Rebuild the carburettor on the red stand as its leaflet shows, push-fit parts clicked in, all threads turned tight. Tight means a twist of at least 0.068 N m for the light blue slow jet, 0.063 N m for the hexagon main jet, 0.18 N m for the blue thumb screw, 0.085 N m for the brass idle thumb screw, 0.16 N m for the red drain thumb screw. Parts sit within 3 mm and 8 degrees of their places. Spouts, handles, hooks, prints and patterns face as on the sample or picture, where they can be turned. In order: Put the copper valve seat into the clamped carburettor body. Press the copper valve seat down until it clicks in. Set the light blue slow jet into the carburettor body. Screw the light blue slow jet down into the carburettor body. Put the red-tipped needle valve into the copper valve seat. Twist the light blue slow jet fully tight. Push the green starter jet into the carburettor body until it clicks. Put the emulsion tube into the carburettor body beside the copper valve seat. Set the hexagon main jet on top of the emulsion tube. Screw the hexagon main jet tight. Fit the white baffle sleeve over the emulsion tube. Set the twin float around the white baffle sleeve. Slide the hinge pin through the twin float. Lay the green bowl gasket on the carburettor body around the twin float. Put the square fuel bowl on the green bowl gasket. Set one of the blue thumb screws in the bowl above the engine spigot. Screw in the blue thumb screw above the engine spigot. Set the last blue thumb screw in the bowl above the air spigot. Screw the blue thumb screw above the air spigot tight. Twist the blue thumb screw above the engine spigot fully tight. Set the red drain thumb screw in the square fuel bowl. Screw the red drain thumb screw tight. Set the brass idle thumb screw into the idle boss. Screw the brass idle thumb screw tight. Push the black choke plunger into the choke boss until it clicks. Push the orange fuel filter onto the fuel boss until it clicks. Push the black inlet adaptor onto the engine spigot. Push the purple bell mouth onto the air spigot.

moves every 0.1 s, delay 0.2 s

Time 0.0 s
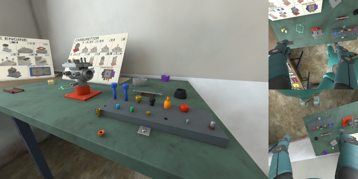C519 R519445277500600500415500553126t500425646i512574647m488574647e584409246 L447443339499600500584500446126t500575645i512426647m488426647e403411285 E533519

hold
R500498500e500502503 L500498500e498501502
R499492499e499503509 L499492499e495500506
R499485499501500500500e498500512 L499484499501500500500e493495508
R499478499501500499500e497494510 L499478499e494488508
R500473499e494488507 L499472499e497482505
R499473499e494485503 L499472499500500499500e499479502
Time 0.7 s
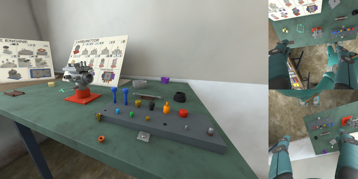C518 R516442276500600501416500553126t500425646i512574647m488574647e581412249 L444440339500600501584501446126t500575645i512426647m488426647e398413288 E533519

R499476499e496484500 L500476499e499478499
R499479499501500500500e497483499 L500478499e498477497
R500477499e496482497 L500477499501500500500e499474496
R500478499e496481496 L499478499e499474494
R500481499500500499500e496482495 L499480499e500473493
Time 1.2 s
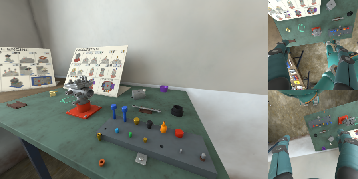C519 R518444275500600502415499553126t500425646i512574647m488574647e581420250 L446442337500600501584500446126t500575645i512426647m488426647e400417288 E533519

R500480499e495483494 L500479499e501471492
R500479500e494483493 L500479500e503468490
R500481501e494484491 L501482501e505467489
R501487502499500501500e496485488 L502488502499500500500e508468489
R503494504498500501500e498491489 L503495504e510475492
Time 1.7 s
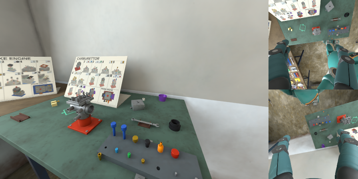C519 R514445273501600502416500554126t500425646i512574647m488574647e574423244 L443443336500600502584501445126t500575645i512426647m488426647e397415283 E533519

R504501505498500501500e500499495 L503502505499500501500e508488499
R502504504 L502505504499500501500
hold
hold
hold
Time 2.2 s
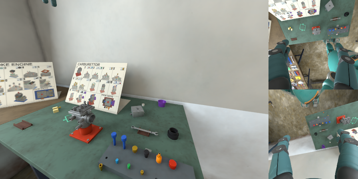C519 R514456274499600499415500553126t500425646i512574647m488574647e572432241 L442454336499600499584500446126t500575645i512426647m488426647e400416279 E533519

hold
B500502501
B499506502
B499511504
B499515506
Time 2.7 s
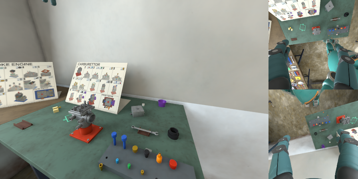C519 R514455274500600500415500553126t500425646i512574647m488574647e571431242 L441453336499600500585501447126t500575645i512426647m488426647e399416279 E533519

B498518507
B497521508
B497525510
B497528511
B497531512
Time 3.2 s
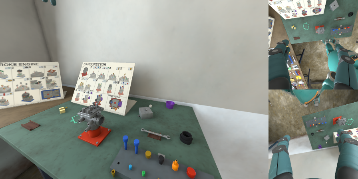C519 R511454270500600500415500553126t500425646i512574647m488574647e571430237 L439452332499600500585501447126t500575645i512426647m488426647e398415274 E533519

B497533513
B496535514
B496537514
R499499499 B496538515
B496538515
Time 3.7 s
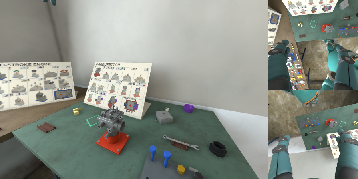C519 R512454274500600500415500553126t500425646i512574647m488574647e572430240 L440452336499600500584500446126t500575645i512426647m488426647e400415278 E533519

B496538515
B496537515
B495537515
B496536514
B496535513
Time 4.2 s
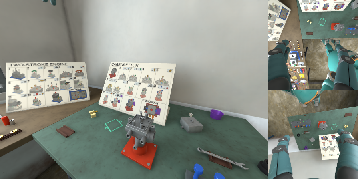C518 R513453273500600500415500552126t500425646i512574647m488574647e574429239 L441451335499600500585500447126t500575645i512426647m488426647e401414276 E533519

B496533513
B497530512
B497527511
B497524509
B498521508
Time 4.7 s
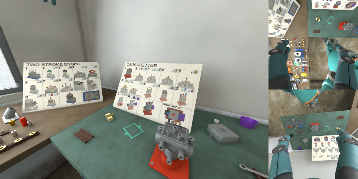C518 R512453271500600500415500553126t500425646i512574647m488574647e572430237 L440452333500600500585500447126t500575645i512426647m488426647e400415275 E533519

B499518507
B499513505
B499509504
B499505502
hold
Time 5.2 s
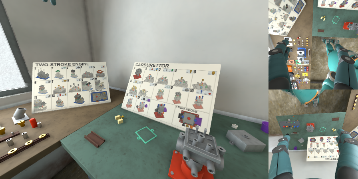C519 R518451274500600500415500553126t500425646i512574647m488574647e577427241 L446450337500600500584500446126t500575645i512426647m488426647e405413279 E533519

hold
hold
hold
hold
hold
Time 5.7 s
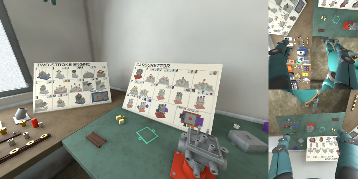C519 R518451274500600500415500553126t500425646i512574647m488574647e576427241 L447450337499600500584500446126t500575645i512426647m488426647e404413279 E533519

E486503
E459510
E425518
E396525
E382528
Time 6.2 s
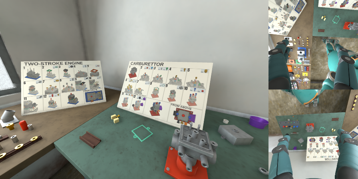C520 R516451275500600500413500549126t500425646i512574647m488574647e575427245 L441449333499600500587500451126t500575645i512426647m488426647e402412274 E527520

E386527
E408522
E443514
hold
hold
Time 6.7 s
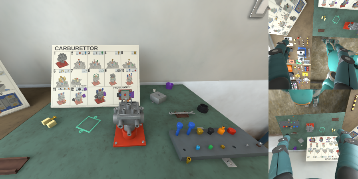C527 R484452274500600500400500493126t500425646i512574647m488574647e550428281 L389450283500600500600500506126t500575645i512426647m488426647e388413211 E495528

hold
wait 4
L499501499
L496502498500498500500
L492505495500495500500
L488508493501493499500
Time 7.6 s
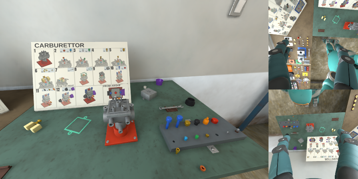C529 R479451272500600500401500484126t500425646i512574647m488574647e545427286 L384450271500600499599500516126t500575645i512426647m488426647e390413200 E491529

L485511491501492499500
L483515489500490499500e489510488
L483520488500489499500e488512486
L483525488500488498500e485516486
L484529489499488498500e482521488
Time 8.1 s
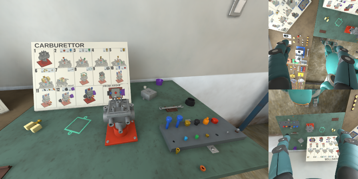C529 R479451272500600500401500484126t500425646i512574647m488574647e545427286 L377455267501600500596499529126t500575645i512426647m488426647e385417196 E491529

L487534492499488497500e481524490
L492538495499488497500e481526493
L497541499498489496500e481529497
L504542504498491496500e482530503
L511543509499492496500e483532506
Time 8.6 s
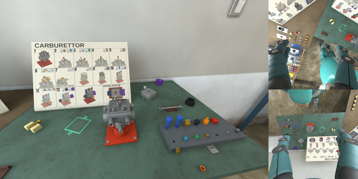C529 R479451272500600500401500484126t500425646i512574647m488574647e545427286 L370472262506600500587495550126t500575645i512426647m488426647e376428190 E491529

L518542513499494496500
L525539516499496497500e486530517
L532539518498497498500e489528523
L537533521499499499500e493523528
L541529520499501499500e495520530
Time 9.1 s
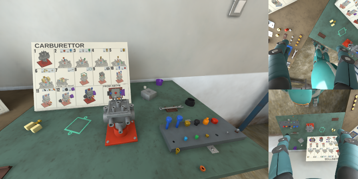C529 R479451272500600500401500484126t500425646i512574647m488574647e545427286 L378495267513599498579491561126t500575645i512426647m488426647e367446194 E491529

L545526519499502500500e498518532
L546520517500503502500e501513533
L545518514500504502500e504508533
L544514512501504503500e506504532
L541512509501504504500e507503531
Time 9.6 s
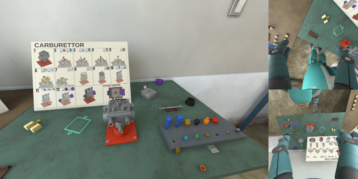C529 R479451272500600500401500484126t500425646i512574647m488574647e545427286 L400510278512599496580493560126t500575645i512426647m488426647e365456211 E491529

L537509506502504504500e509500529
L532506504502504503500e509496524
L528505502502504503500e509494521
L523505500502504503500e509495518
L517503500501503503500e508496515
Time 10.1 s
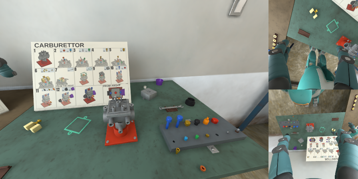C529 R479451272500600500401500484126t500425646i512574647m488574647e544427286 L421516283505600498585497553126t500575645i512426647m488426647e369457228 E491529

L513502500501502502500e506496511
L509502500501501501500e504497507
L504500500
hold
hold
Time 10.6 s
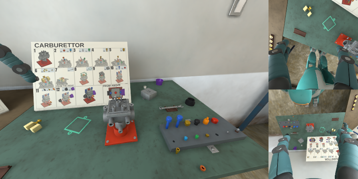C529 R479451273500600500401500484126t500425646i512574647m488574647e544427286 L430518283500600500587500549126t500575645i512426647m488426647e373454235 E491529

hold
hold
R500500501
R499501502501500501500
R497502505502499503500
R495503508504498504500
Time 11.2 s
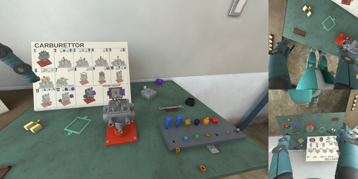C529 R479451273500600500401500484126t500425646i512574647m488574647e545427286 L430518283500600500587500549126t500575645i512426647m488426647e373454235 E491529

R494503512506497506500e507500501
R492503515507497507500e509500502
R491503518509496508500e510501502
R489504522511495510500e511503504
R488500525514493511500e514502503
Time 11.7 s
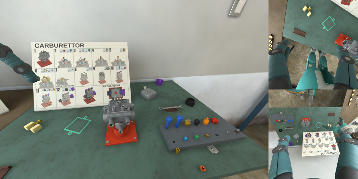C529 R475453279489599509403492479126t500425646i512574647m488574647e547428287 L430518283500600500587500549126t500575645i512426647m488426647e373454235 E491529

R488500529516492511500e515504504
R488495530518490511500e516503503
R488493531521488511500e518504503
R489491532524487510500e520505503
R489486530527485510500e521505502
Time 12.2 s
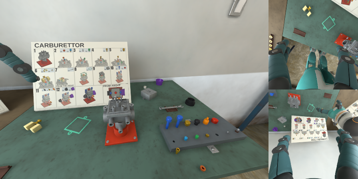C529 R468452294467588533410481460126t500425646i512574647m488574647e554429289 L430518283500600500587500549126t500575645i512426647m488426647e373454235 E491529

R490483528529484508500e522506503
R492480525532483506500e523507502
R493476520535481505500e525507501
R494471511539480504500e526506499
R496474504539481502500e525509500
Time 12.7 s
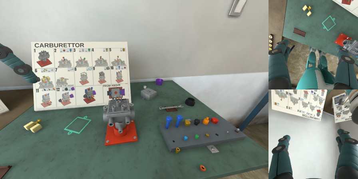C529 R462442310441555559430499429126t500425646i512574647m488574647e565432290 L430518283500600500587500549126t500575645i512426647m488426647e373454235 E491529

R496471496540480502500e525508499
R496470489539480503500e526507497
R497472483535481506500e524508497
R498473477529480508500e522507496
R500481476523480507500e520508497
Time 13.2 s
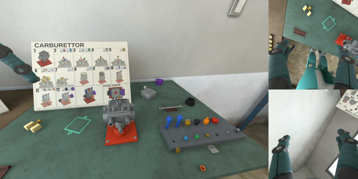C529 R459423307414502552458555428126t500425646i512574647m488574647e582436289 L430517283500600500587499549126t500575645i512426647m488426647e373454235 E491529

R502486474520479506500e519507496
R504495472518478503500e518507495
R506505470517478499500e517507495
R509517471517480494500e516507495
R512528473516481490500
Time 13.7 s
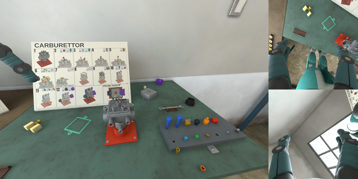C529 R460417293403482516476576439126t500425646i512574647m488574647e590439287 L430517283500600500587499549126t500575645i512426647m488426647e373454235 E491529

R515537475516481487500e517504493
R518545480515483483500e515505494
R522553486514485479500e515506494
R527558492513488477500e515505492
R532560497512490475500e514503492
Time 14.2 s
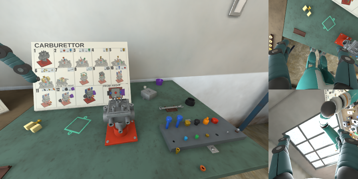C529 R468437280402506480513591462126t500425646i512574647m488574647e599442284 L430518283500600500587500549126t500575645i512426647m488426647e373454235 E491529

R536561503511492474500e513503492
R540560509510494473500e512503493
R544554512510496472500e511501492
R547553515508499472500e510503493
R548545517508501473500e510501492
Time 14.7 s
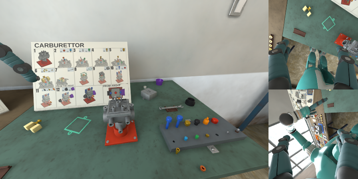C529 R491474282424559473563576488126t500425646i512574647m488574647e608445279 L430518283500600500587500549126t500575645i512426647m488426647e373454235 E491529

R550541519507502474500e508501493
R551536519507503474500e508502494
R549530518506504476500e507501494
R547524517505505478500e506500494
R545519516505505480500e506500494
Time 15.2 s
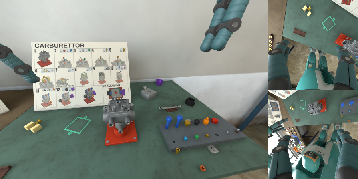C529 R516495291455588485589544493126t500425646i512574647m488574647e613446275 L430518283500600500587500549126t500575645i512426647m488426647e373454235 E491529

R541516513505505482500e505502496
R536511511504505484500
R532508510503505486500
R527505508503504488500
R521504506503503490500
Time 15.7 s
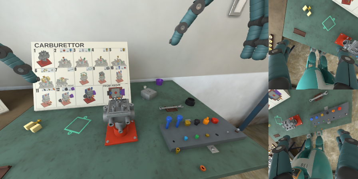C529 R541504300488599496598511485126t500425646i512574647m488574647e617446272 L430518283500600500587500549126t500575645i512426647m488426647e373454235 E491529

R516503504502502493500
R510501502501502496500
R505500501
R502500500500500499500
hold
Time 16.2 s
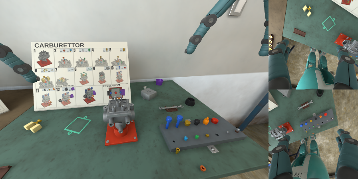C529 R549505302499600500598501481126t500425646i512574647m488574647e617446271 L430518283500600500587500549126t500575645i512426647m488426647e373454235 E491529

R499500500
hold
R500506500t500507500i500493500m500493500 Lt500492500i500508500m500508500
R500517500t500512500i500488500m500488500 L500500500500501501500t500488500i500512500m500512500
R500526500t500511500i500489500m500489500 Lt500489500i500511500m500511500
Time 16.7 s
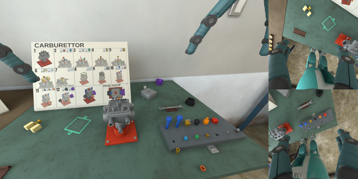C529 R549505302500600500598500481126t500425646i512574647m488574647e617446271 L430518283500600500587500549126t500575645i512426647m488426647e373454235 E491529

R500529501t500509499i500490499m500490499 L501500500t500491499i500511499m500511499
R499523500t500507500i500489500m500489500 Lt500493500i500511500m500511500
R499511500t500506500i500489500m500489500 Lt500494500i500511500m500511500
Rt500506500i500495500m500495500 Lt500494500i500505500m500505500
Rt500506500i500496500m500496500 Lt500493500i500505500m500505500
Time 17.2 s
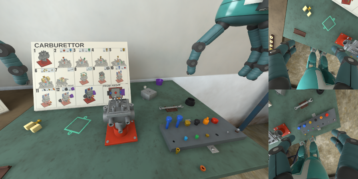C529 R549517302500600500598500481098t500441646i512556647m488556647e617451272 L430518283500600500588500548097t500559646i512445647m488445647e373454236 E491529

Rt500507500i500496500m500496500 Lt500493500
Rt500502501i500494500m500494500 Lt500497501i500507500m500507500
Rt500499500i500498500m500498500 Lt500502500i500502500m500502500
Rt500502500i500499500m500499500 Lt500498500
Rt500505500i500496500m500496500 Lt500490499i500507500m500507500
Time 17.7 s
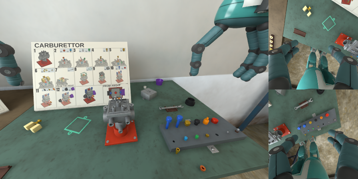C529 R549518302500600500598500481083t500448646i512548647m488548647e617451273 L430518283500600500588500548082t500551646i512453647m488453647e373454236 E491529

Lt500478498i500515499m500515499
Rt500497502i500503502m500503502 Lt500472496i500521498m500521498
Rt500486502i500514502m500514502 Lt500477496
Rt500479500i500526500m500526500 Lt500487497i500508499m500508499
Rt500480498i500520499m500520499 Lt500496499
